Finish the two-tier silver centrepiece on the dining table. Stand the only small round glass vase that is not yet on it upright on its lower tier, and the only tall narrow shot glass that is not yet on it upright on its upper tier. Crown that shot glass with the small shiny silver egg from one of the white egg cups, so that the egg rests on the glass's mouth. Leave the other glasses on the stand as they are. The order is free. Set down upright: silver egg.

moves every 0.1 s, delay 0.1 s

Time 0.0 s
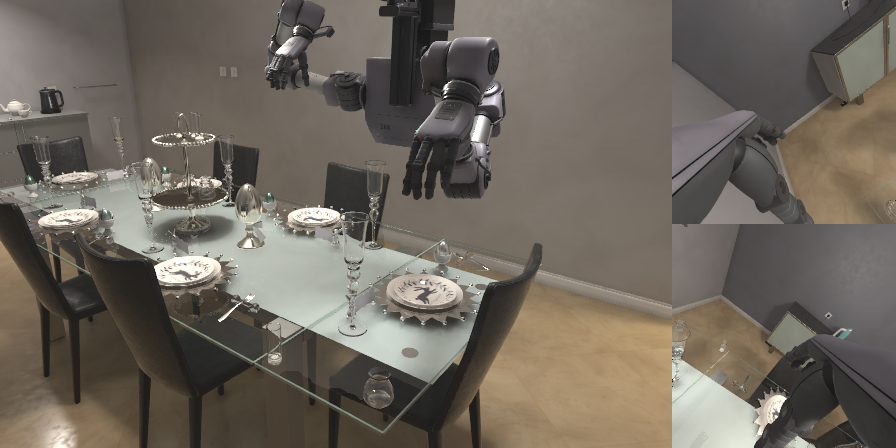C521 R469533642500600500438500421096t515488623i526605624m505606625r484606622l460602603e451528721 L541557455500600500562500579096t515512623i526395624m505394625r484394622l460398603e572573519

hold
R500498500e500498500 L500498500
R500493500e500493500 L500493500e500493500
R500486500e500486500 L500486500e500486500
R500480500e502479502 L500480500e500480500
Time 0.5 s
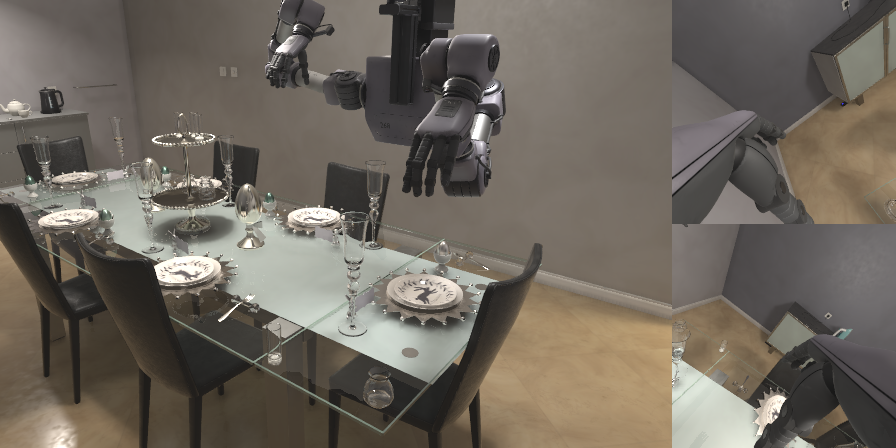C521 R469530642500600500438500421096t515488623i526605624m505606625r484606622l460602603e451525721 L541554455500600500562500579096t515512623i526395624m505394625r484394622l460398603e572570519

R500475500e511470509 L500475500e499476499
R500473500e516466513 L500473500e498474499
R500475500e511470508 L500475500e499476499
R500479499e499480499 L500480500e500480500
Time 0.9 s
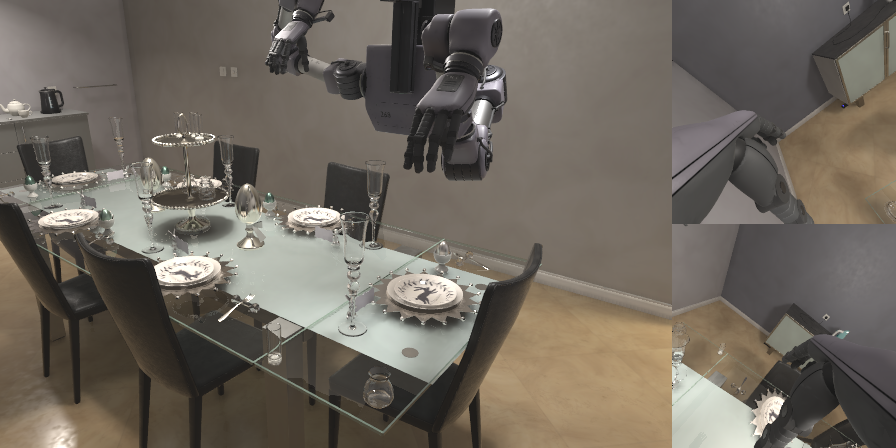C521 R469519642500600500438500421096t515488623i526605624m505606625r484606622l460602603e456513725 L540544455500600500562500579096t515512623i526395624m505394625r484394622l460398603e572560519

R500480499e496481497 L500480500e501480500
R500479500e498480498 L500479500e500479500
R501478500e501478501 L500478500e500478500
R500478500e500478500 L500479500e500478500
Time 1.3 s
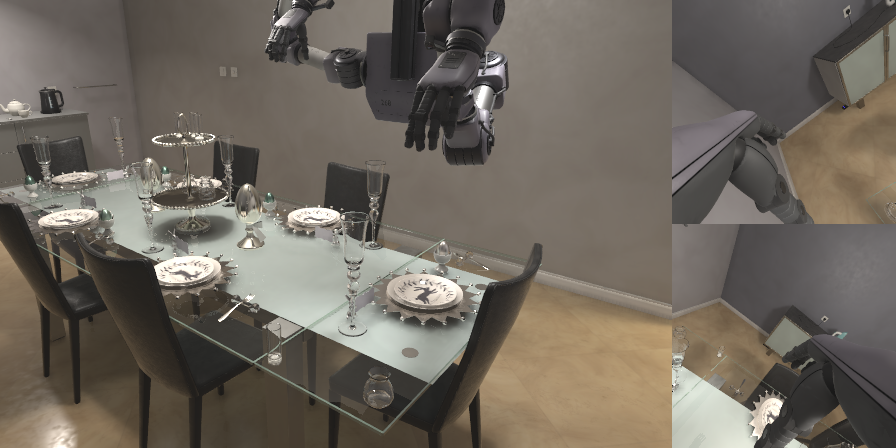C521 R468512642500600500438500421096t515488623i526605624m505606625r484606622l460602603e455507724 L541537455500600500562500579096t515512623i526395624m505394625r484394622l460398603e572553519

R500478500e501477501 L500478500e500478500
R500480500e498480498 L500479500e500479500
R500479500e499479499 L500479500e500479500
R500478500e499479499 L500479500e500479500
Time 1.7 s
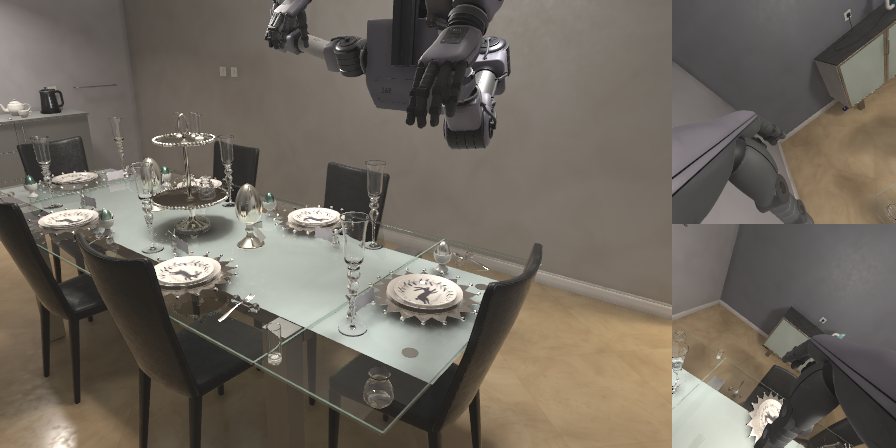C521 R469502642500600500438500421096t515488623i526605624m505606625r484606622l460602603e455496724 L541527455500600500562500579096t515512623i526395624m505394625r484394622l460398603e572542519

R500480500e496481497 L500480500e501480500
R500485500e485491487 L500485500e502483501
R500491500e485497487 L500491500e502490501
Re492499493
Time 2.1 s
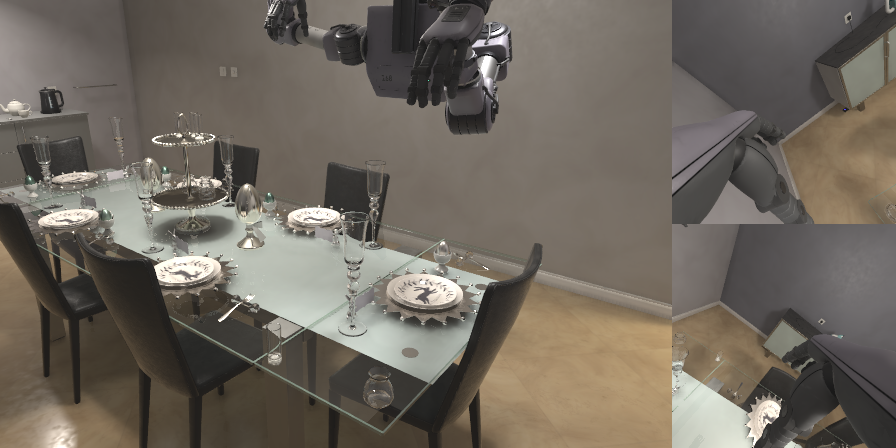C521 R469495642500600500438500421096t515488623i526605624m505606625r484606622l460602603e451491721 L540520455500600500562500579096t515512623i526395624m505394625r484394622l460398603e572535519

hold
R500500500
hold
hold
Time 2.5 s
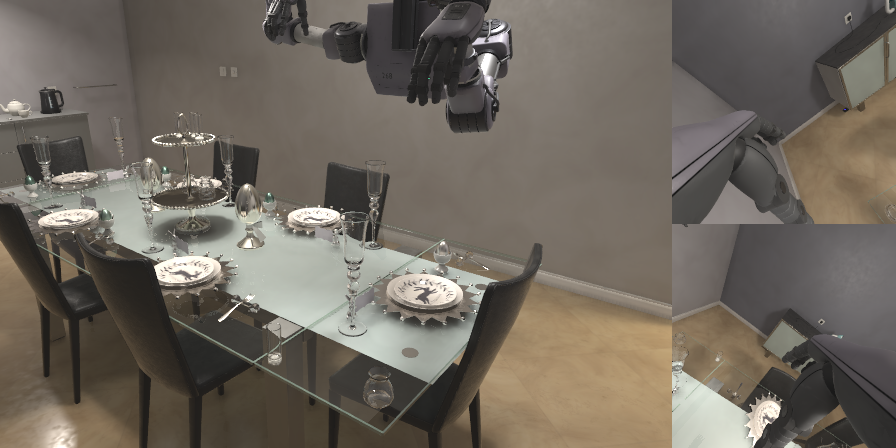C521 R469496642500600500438500421096t515488623i526605624m505606625r484606622l460602603e451491721 L540520455500600500562500579096t515512623i526395624m505394625r484394622l460398603e572536519

B501500497
B503501490
B507503478
B511504465
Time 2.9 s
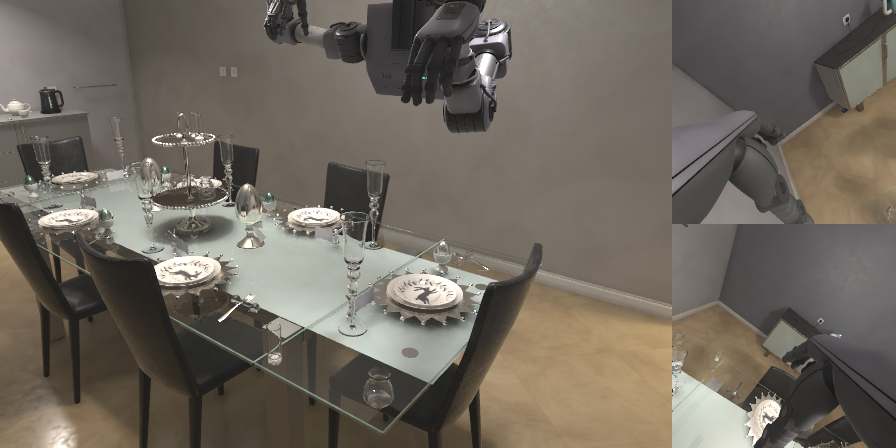C521 R468496643500600500436500423096t515488623i526605624m505606625r484606622l460602603e453491723 L535520455500600500564500577096t515512623i526395624m505394625r484394622l460398603e569535518

B514505454
B517506444
B520507435
B523508427
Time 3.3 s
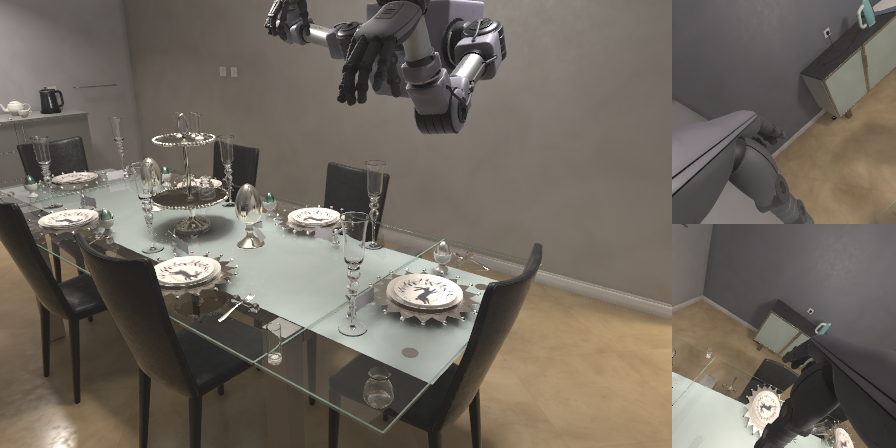C521 R468496651500600500425500434096t515488623i526605624m505606625r484606622l460602603e465491732 L505520455500600500575500566096t515512623i526395624m505394625r484394622l460398603e548535512

B524508423
B525508419
B526508418
B526508416
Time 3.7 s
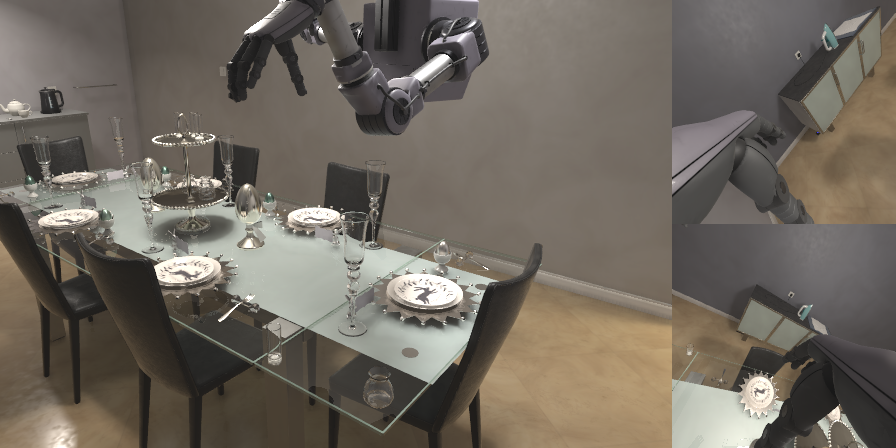C521 R470495662500600500412500452096t515488623i526605624m505606625r484606622l460602603e485491742 L462520463500600500588500548096t515512623i526395624m505394625r484394622l460398603e516535509

B525508419
B524507422
B522507429
B520507436
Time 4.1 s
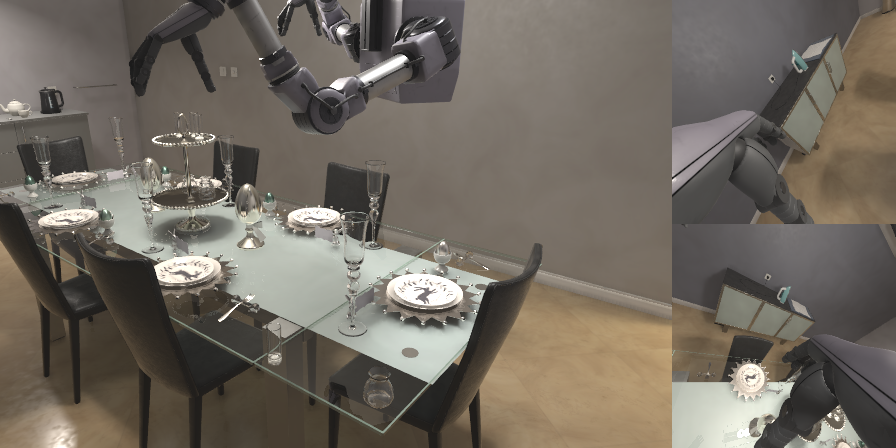C521 R474495673500600500404500473096t515488623i526605624m505606625r484606622l460602603e506491747 L421520480500600500596500527096t515512623i526395624m505394625r484394622l460398603e485535513

B517506446
B514505454
B510503466
B506502478
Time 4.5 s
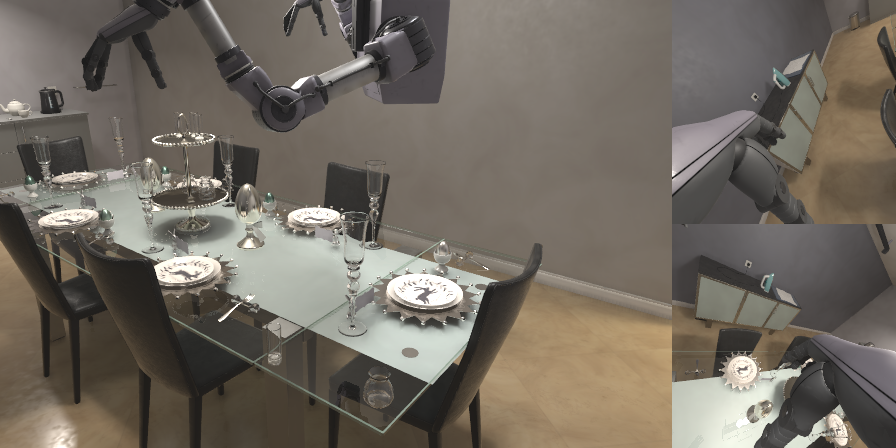C521 R478495679500600500401500486096t515488623i526605624m505606625r484606622l460602603e520491748 L400520495500600500599500514096t515512623i526395624m505394625r484394622l460398603e467535519

B503501490
hold
hold
hold
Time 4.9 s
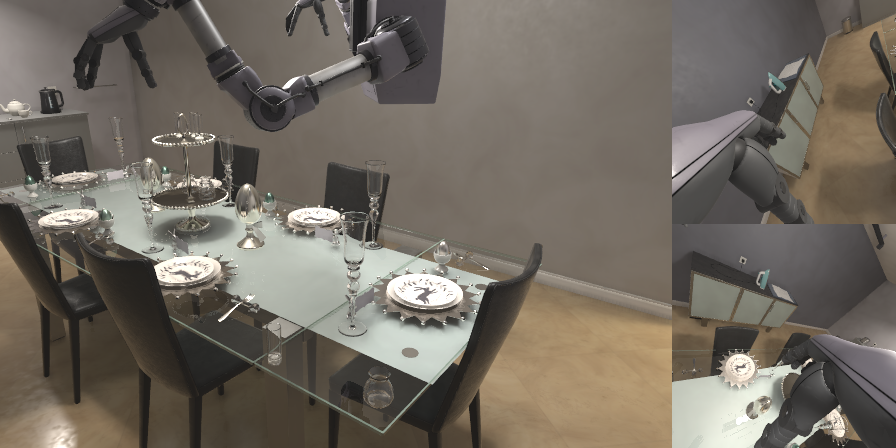C521 R478495679500600500401500488096t515488623i526605624m505606625r484606622l460602603e522491748 L397520497500600500599500512096t515512623i526395624m505394625r484394622l460398603e465535520

L500503500500501500500
L499510501499502499500
L498522502499505499500
L497535503498508499500
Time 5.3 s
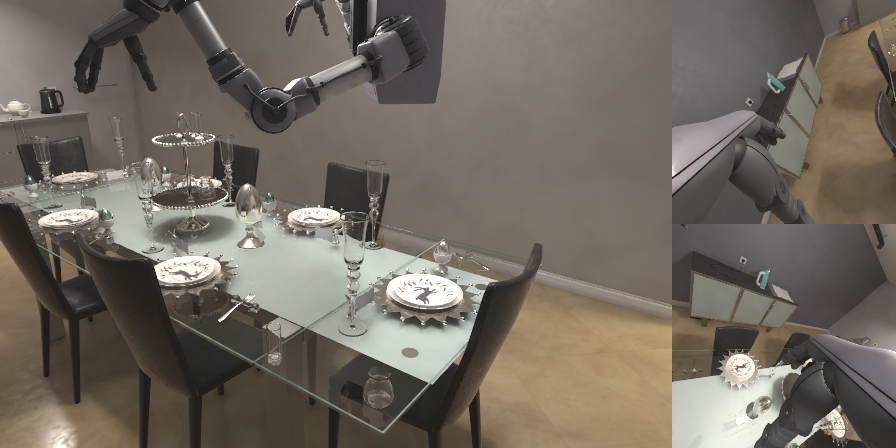C521 R478495680500600500401500488096t515488623i526605624m505606625r484606622l460602603e522491748 L396524497501600499600499509096t515512623i526395624m505394625r484394622l460398603e466538520

L498547504498510499500
L500558506498512498500
L504568508498514498500
L508574510498516498500
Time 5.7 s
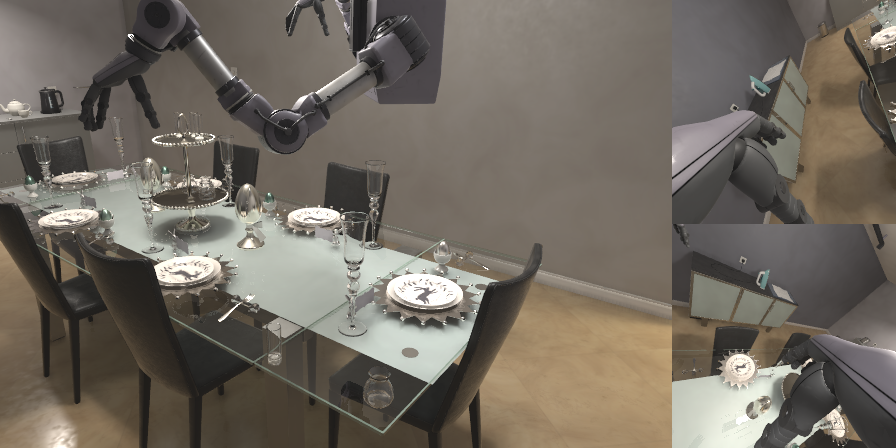C521 R478495680500600500401500488096t515488623i526605624m505606625r484606622l460602603e522491748 L397547499503600495600497492096t515512623i526395624m505394625r484394622l460398603e474552519

L513581512499517499500
L520582514499517499500
L527585516500517499500
L532581518501516500500
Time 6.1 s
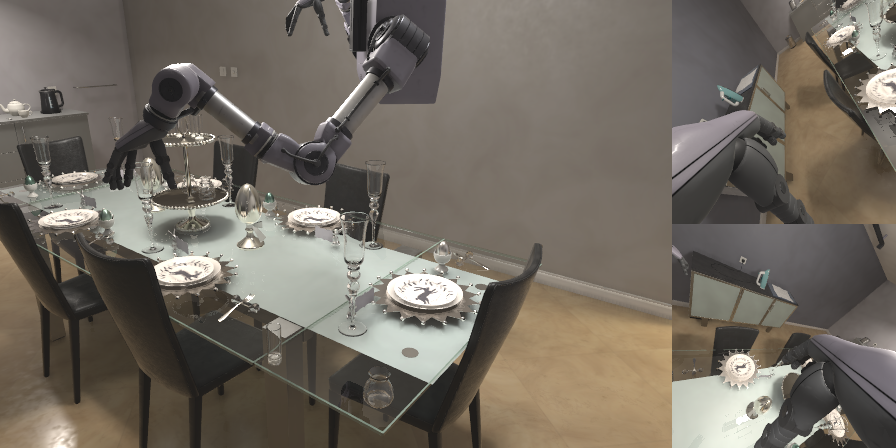C521 R478495680500600500401500488096t515488623i526605624m505606625r484606622l460602603e522491748 L404580505503600493595495468096t515512623i526395624m505394625r484394622l460398603e492569520

L538579519502516500500
L541571520503514500500
L542563519503512501500
L541555518503511501500
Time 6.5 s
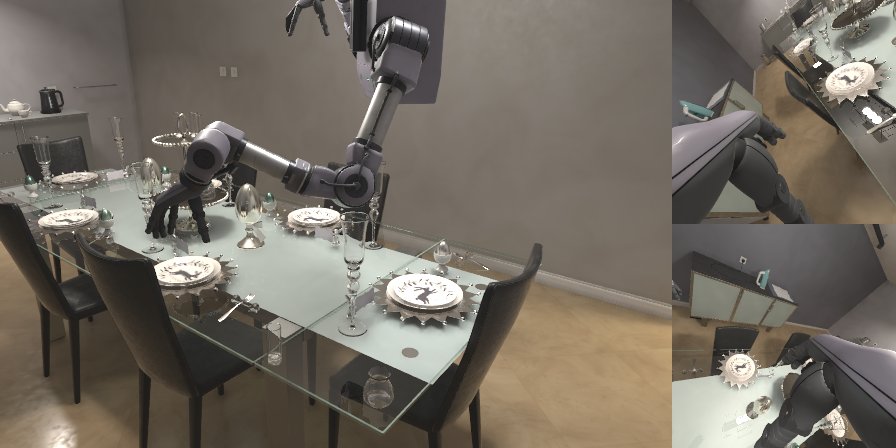C521 R478495680500600500401500488096t515488623i526605624m505606625r484606622l460602603e522491748 L420610513502600495586496450096t515512623i526395624m505394625r484394622l460398603e515580521

L539545516503509501500
L535537514503507500500
L530529511502505500500
L522520508502504501500
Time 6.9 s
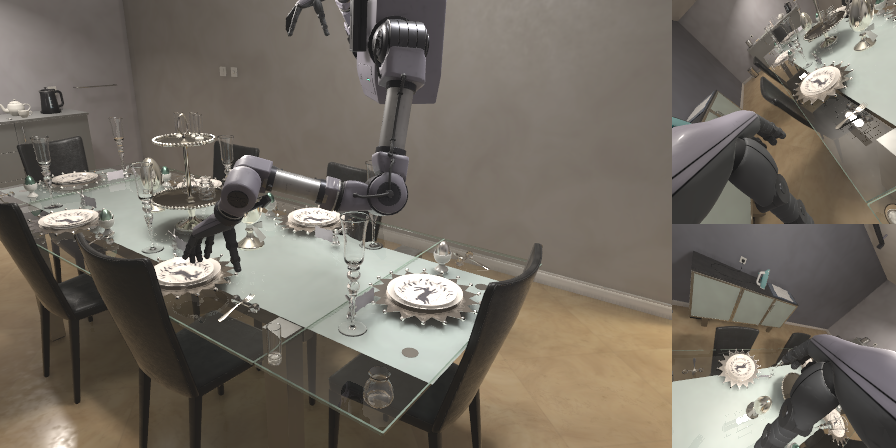C521 R478495680500600500401500488096t515488623i526605624m505606625r484606622l460602603e522491748 L435626519501600499580499440096t515512623i526395624m505394625r484394622l460398603e531584521

L513512505
L506505502501501500500
hold
hold
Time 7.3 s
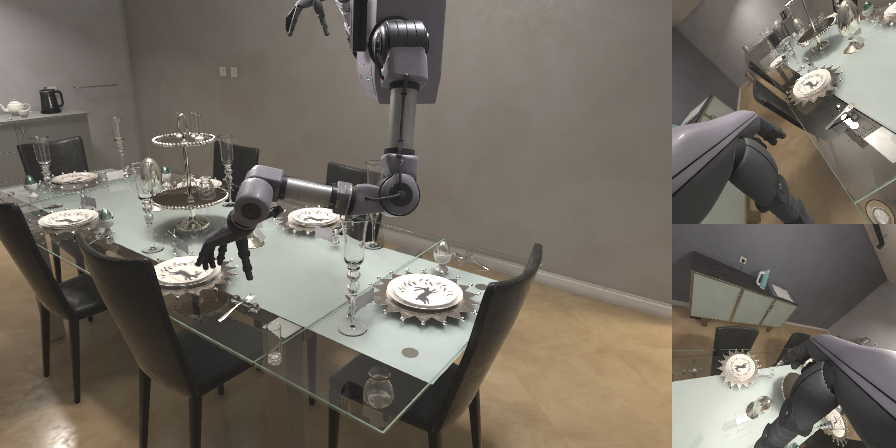C521 R478495680500600500401500488096t515488623i526605624m505606625r484606622l460602603e522491748 L439630520500600500579500439096t515512623i526395624m505394625r484394622l460398603e535584521

hold
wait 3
L499500501
hold
hold
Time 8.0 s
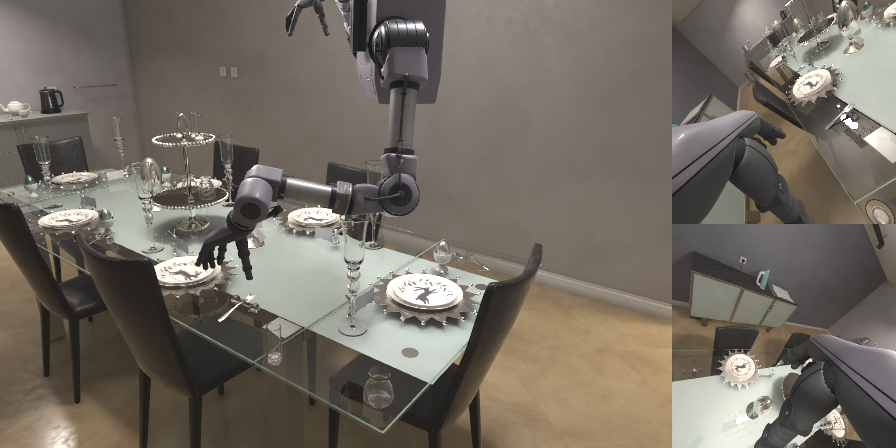C521 R478495679500600500401500488096t515488623i526605624m505606625r484606622l460602603e522491748 L438629520500600500579500439096t515512623i526395624m505394625r484394622l460398603e535584521

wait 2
Lr500505501
Lr502528499l503515506
Lr505560477l510546501
Lr504559452l513563477
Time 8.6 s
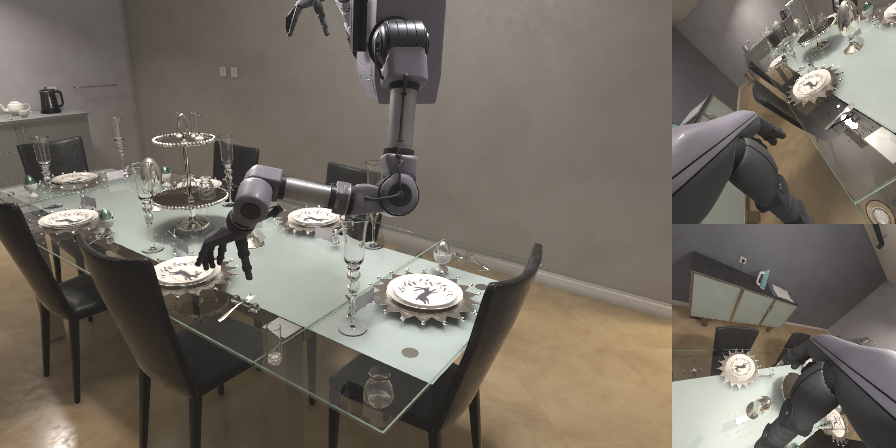C521 R478495680500600500401500488096t515488623i526605624m505606625r484606622l460602603e522491748 L438629520500600500579500439096t515512623i526395624m505394625r485411622l462406607e534584521

Lr502535451l509548453
Lr500509466l504521458
Lr500501487
Lr500501494l500500494
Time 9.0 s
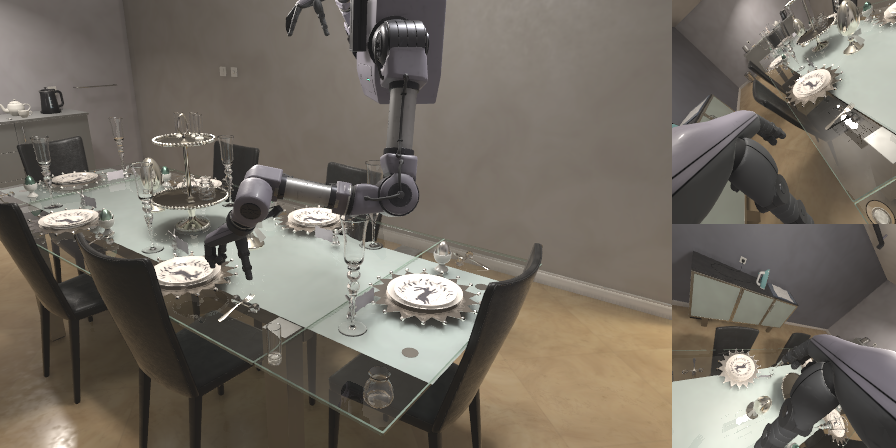C521 R478495680500600500401500488096t515488623i526605624m505606625r484606622l460602603e522491748 L438629520500600500579500439096t515512623i526395624m505394625r489459570l473464565e534584521

L504503500t500498501i500502501m500503500l500499496
L514510501t500494501i499506501m500506500
L525519502t500491501i499509501m500509500
L534528503t500490501i499510500m500511500
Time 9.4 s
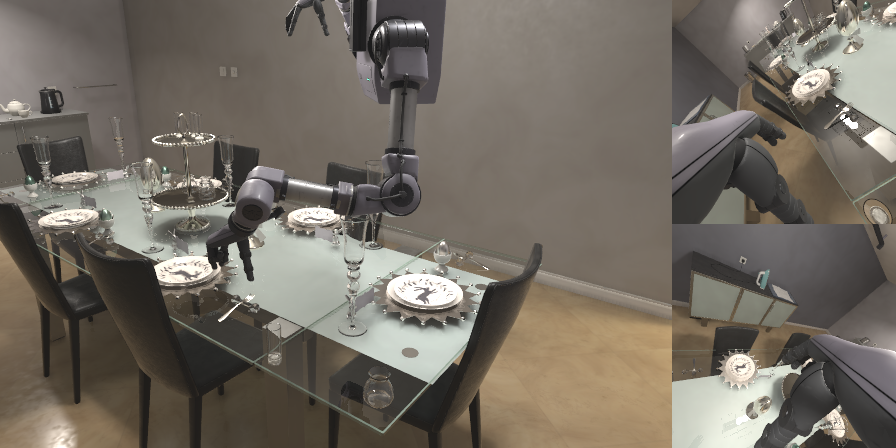C521 R478495679500600500401500488096t515488623i526605624m505606625r484606622l460602603e522491748 L442632521500600500579500439095t515508624i525399626m505398625r489460566l473463560e540584521

L538533503t500489500i499510500m500511500
L537536504t500497500i500499500m500501500
L532539503t500489501i500504501m500504500r500500498l500500499
L521542502500501500500t500498500i500502500r500499500l500499500
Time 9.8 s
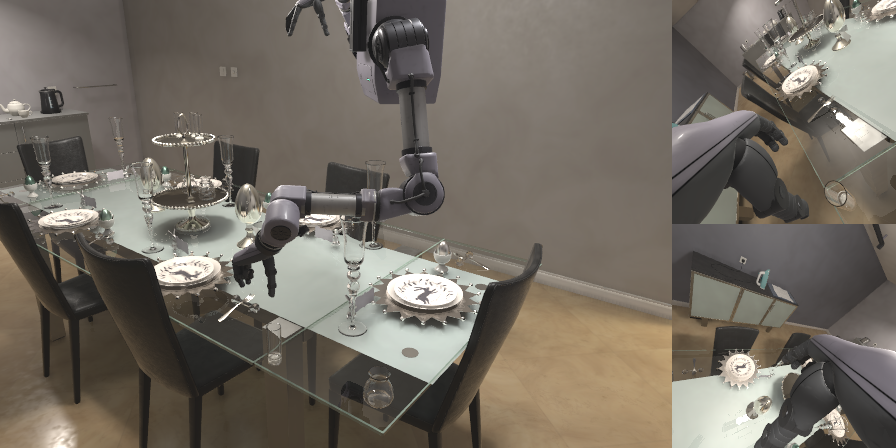C521 R478495679500600500401500488096t515488623i526605624m505606625r484606622l460602603e522491748 L455644522500600500579500439075t515498624i525408626m505408625r489460566l473463560e550583522

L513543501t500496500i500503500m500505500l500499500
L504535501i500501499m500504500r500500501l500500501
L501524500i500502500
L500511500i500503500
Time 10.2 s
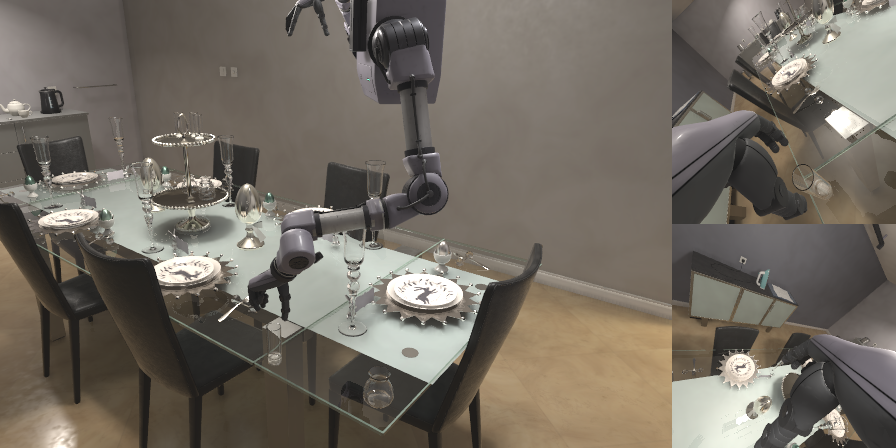C521 R478495680500600500401500488096t515488623i526605624m505606625r484606622l460602603e522491748 L461662522500600500578500438068t515494625i524410626m505412625r489460566l473462560e550585527

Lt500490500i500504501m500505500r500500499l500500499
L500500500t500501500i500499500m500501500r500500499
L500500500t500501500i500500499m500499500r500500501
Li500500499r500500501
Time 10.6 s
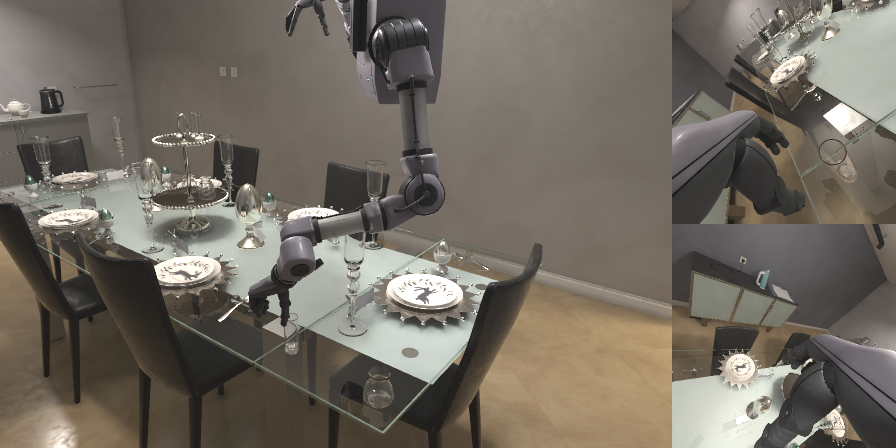C521 R478495680500600500401500488096t515488623i526605624m505606625r484606622l460602603e522491748 L461663522500600500578500438062t515490625i524412626m505415625r489460565l473462559e550585527

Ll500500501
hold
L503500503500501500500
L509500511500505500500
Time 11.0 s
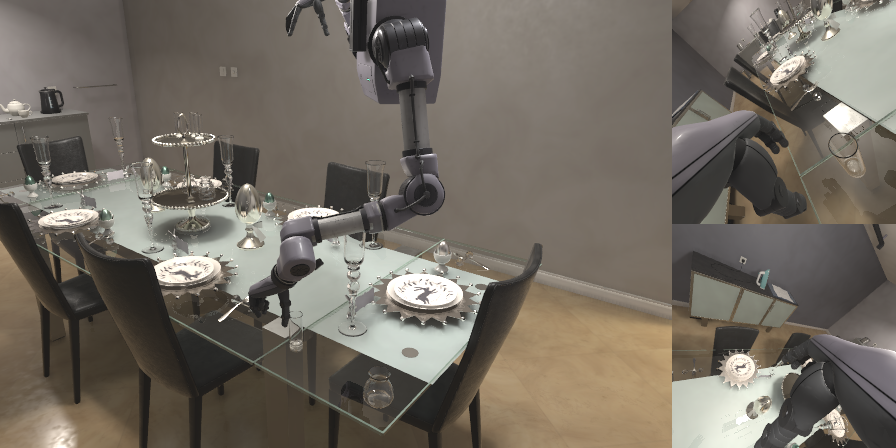C521 R478495680500600500401500488096t515488623i526605624m505606625r484606622l460602603e522491748 L461663522500600500578500438065t515493625i524413625m505413625r489460566l473462560e550585527

L517500520500510500500
L523500527500513500500
L524499529500514499500
L521500526500513499500
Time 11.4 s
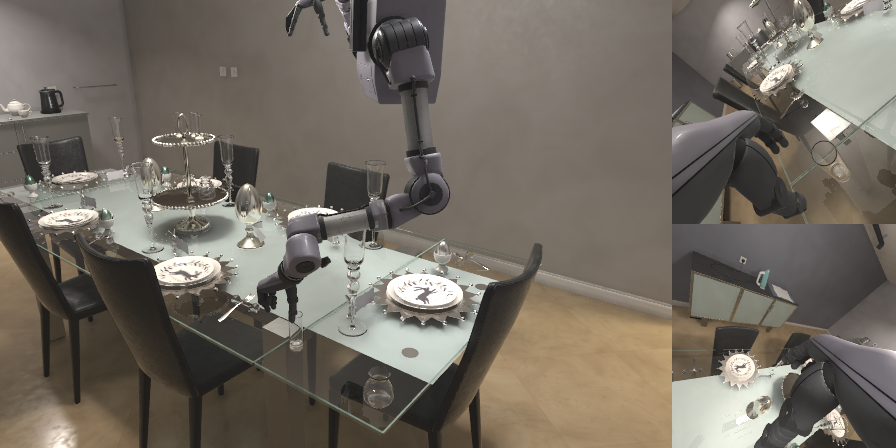C521 R478495679500600500401500488096t515488623i526605624m505606625r484606622l460602603e522491748 L469663531500600500569500427065t515493625i524413625m505413625r489460566l473462560e556585532

L514500519500509500500
L507500509
L502500503500501500500
hold
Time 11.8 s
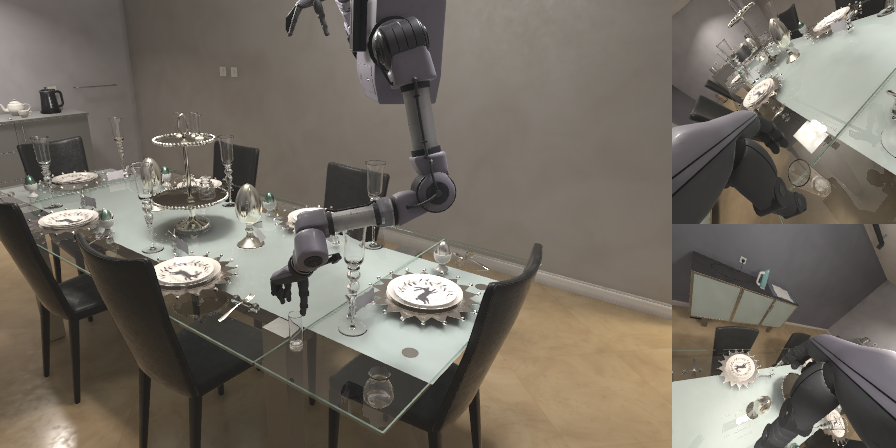C521 R478495680500600500401500488096t515488623i526605624m505606625r484606622l460602603e522491748 L474663537500600500561500421065t515493625i524413625m505413625r489460566l473462560e559586536

L500500500
L501503500t500498500i500504500m500503500
L503512502501501500500t500496500i499506500m500505500
L503519504m500505500
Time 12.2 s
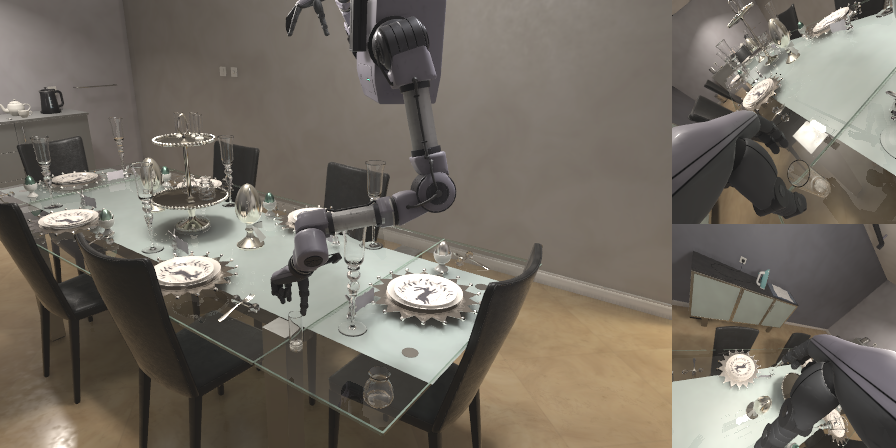C521 R478495679500600500401500488096t515488623i526605624m505606625r484606622l460602603e522491748 L474664537500600500561499420063t515492625i524415625m505414625r489460566l473462560e558586536

L502520503t500496500i499505500m500505500
L501516500t500496500i500505500m500505500
L500512499i500505500m500505500
L500509500t500496500i500505500m500505500
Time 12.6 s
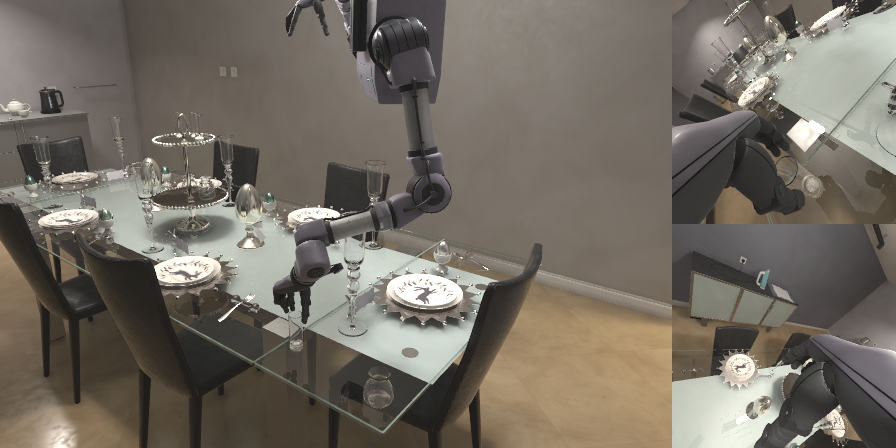C521 R478495680500600500401500488096t515488623i526605624m505606625r484606622l460602603e522491748 L475671538500600500560500420052t515488625i523421625m505420625r489460566l473462560e555587537

L500505501t500496500i500505500m500505500
Lt500496500i500505500m500505500
Lt500496500i500504500m500505500
Lt500495500i500504500m500505500
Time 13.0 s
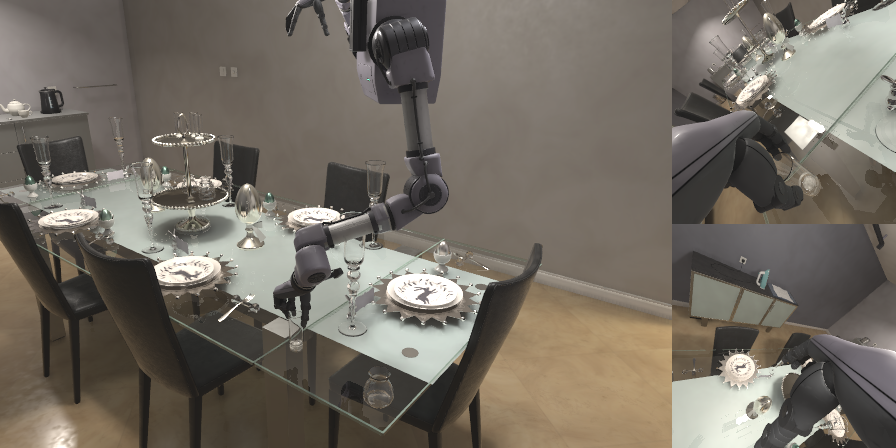C521 R478495680500600500401500488096t515488623i526605624m505606625r484606622l460602603e522491748 L475673538500600500560500420042t515483625i523427625m505426625r489460566l473462560e555587537

Lt500495500i500504500m500505500
Lt500495500i500504500m500505500
Lt500499500i500504500m500501500
Lt500498499i500501500m500501499
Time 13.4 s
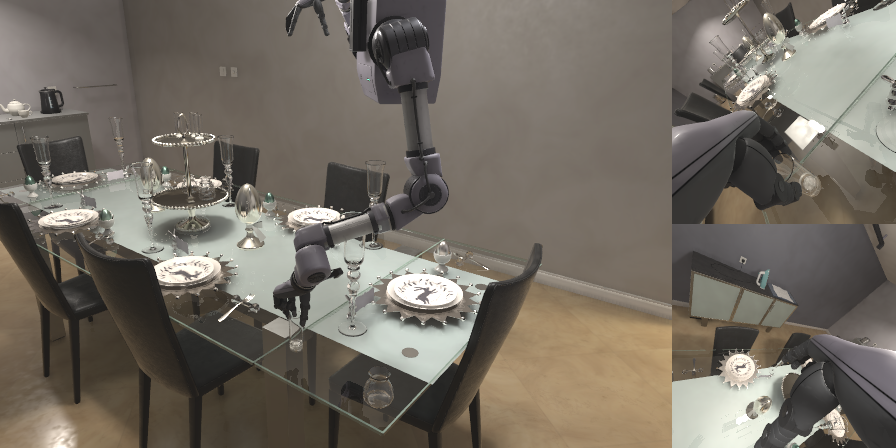C521 R478495680500600500401500488096t515488623i526605624m505606625r484606622l460602603e522491748 L475673538500600500560500420034t515480625i522432625m505431626r489460566l473462560e555587537

L500497500t500493499i500502500m500503499r500500499l500500499
L500490500t500488498i500503499m500505498r500500497l500500497
L500481499t500490498m500505499
L500472499i500504499m500506499r500500497
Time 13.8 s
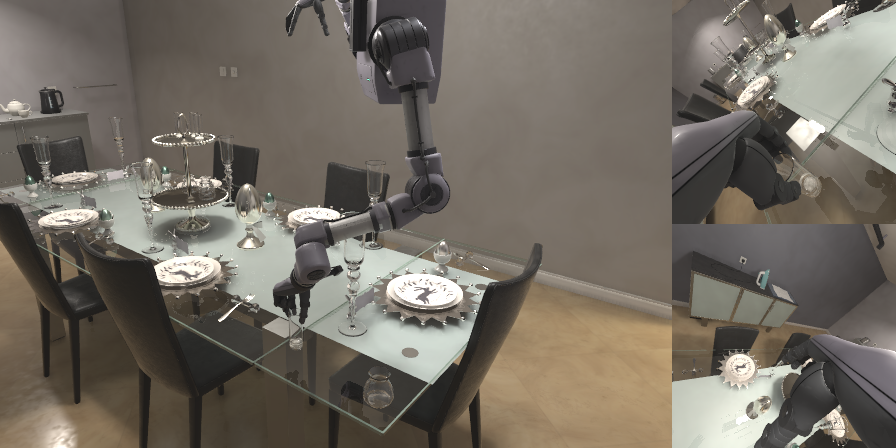C521 R478495680500600500401500488096t515488623i526605624m505606625r484606622l460602603e522491748 L475669538500600500560500420032t515478624i522431625m505431625r489460564l473462558e557586537

L499463499500499500500t501490498i500505499m500506498r500500497l500500498
L496454498500496500500t501489498i500506499m500507498r500500497l500500498
L492449496500492499500t501488498r500500497l500500498
L484448492500490499500m500507498r500500497l500500498
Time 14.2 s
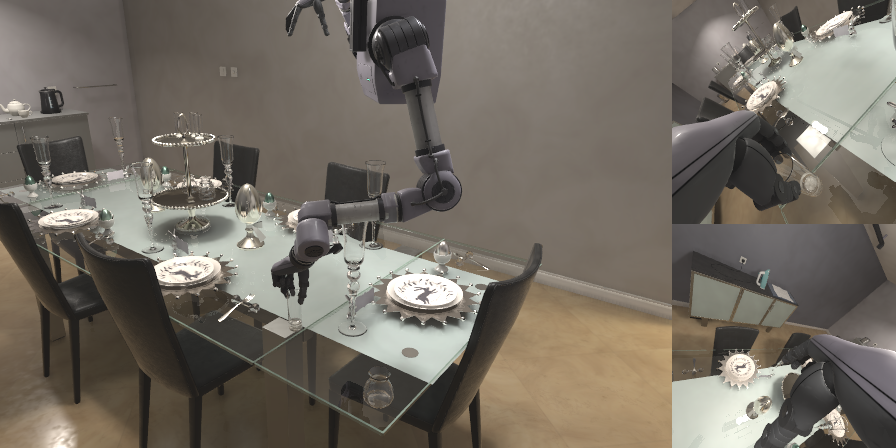C521 R478495680500600500401500488096t515488623i526605624m505606625r484606622l460602603e522491748 L473652537500600500564500424032t515478624i522432625m505431626r489460561l473462555e563584533

L477449489500488500500l500500498
L472453486500487500500r500499497l500499498
L468456485500485500500
L465458483500484500500
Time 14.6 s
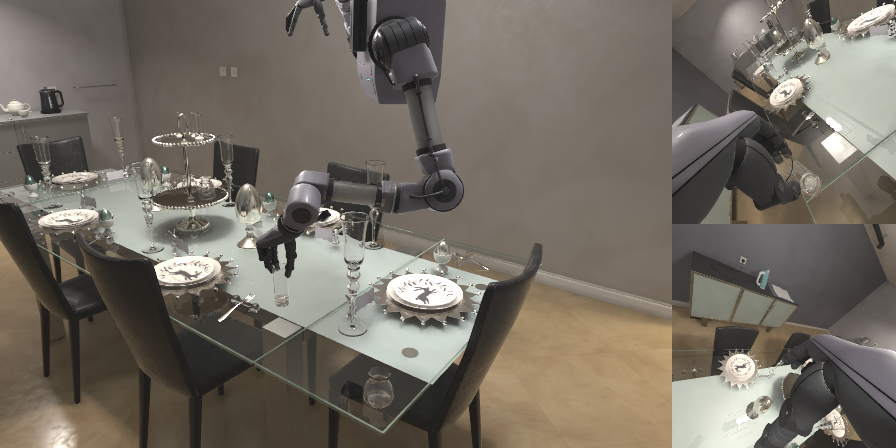C521 R478495679500600500401500488096t515488623i526605624m505606625r484606622l460602603e522491748 L463632532501600500577499437032t515478624i522432625m505431626r488459557l473462553e559583527

L463459482500484500500r500499499l500499498
L463461482500484500500
L462461482500483500500
L463462482500482500500r500499499l500499499
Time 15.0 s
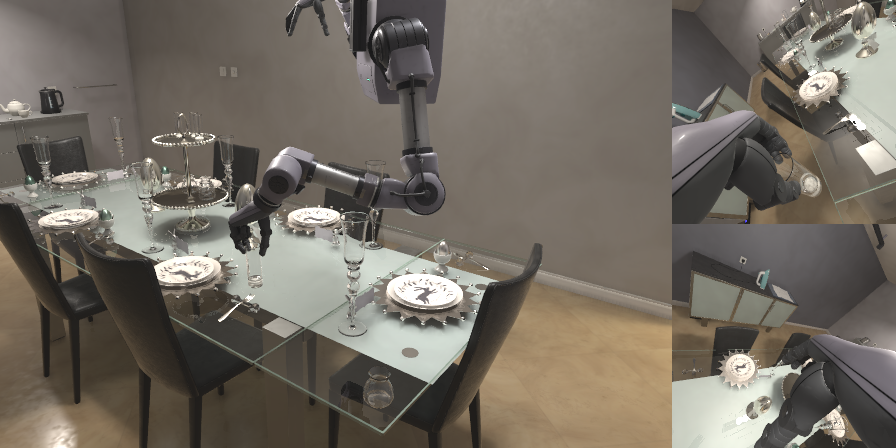C521 R478495679500600500401500488096t515488623i526605624m505606625r484606622l460602603e522491748 L447615525501600500590499457032t515478624i522432625m505431626r488458556l472461551e546584522

L462460481499482500500
L463459482499482500500
L464460483500482500500
L465459483500482501500
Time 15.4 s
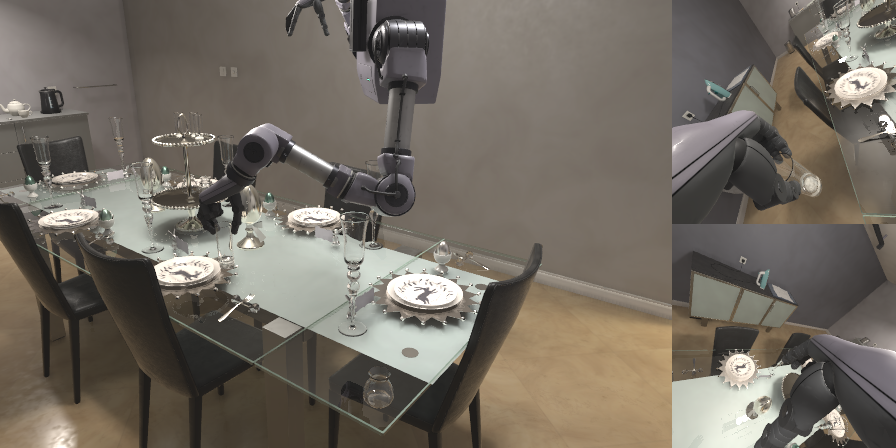C521 R478495680500600500401500488096t515488623i526605624m505606625r484606622l460602603e522491748 L432599518501600501598499481032t515478624i522432625m505431626r488457556l472460551e528584523

L465458482499483501500
L466457483499484500500
L467456484499484500500
L468454485499485500500
